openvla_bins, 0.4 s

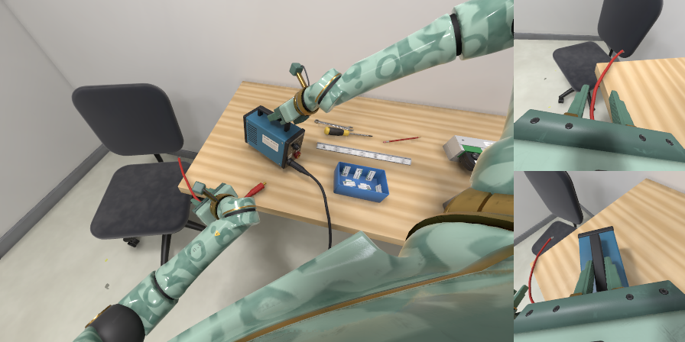R 57 -177 603, -52 1 85, 70 -57 43, 20. L -171 79 580, -65 -9 76, 63 -63 46, 38. Camera 1405, 0 -61 -79

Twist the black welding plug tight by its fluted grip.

125 137 147 128 119 117 0 128 128 128 128 128 128 89
